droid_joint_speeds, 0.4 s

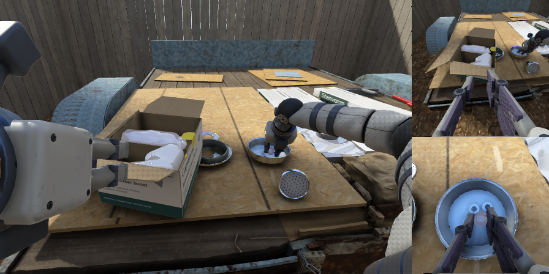R joints -44 89 -121 76 66 56 48, 394 -718 93, 34 -46 -82, -81 -59 0, 23. L joints 153 14 89 123 68 53 82, 357 -148 346, 55 -64 -53, -76 -65 0, 26. Torso joints 370. Camera 130 -69 486, 58 -67 -46, -75 -66 0

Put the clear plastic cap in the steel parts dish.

[0.00, 0.00, 0.00, 0.01, -0.01, 0.00, 0.00, 0.70, 0.00, 0.00, 0.00, 0.00, 0.00, 0.00, 0.00, 0.79, 0.000]
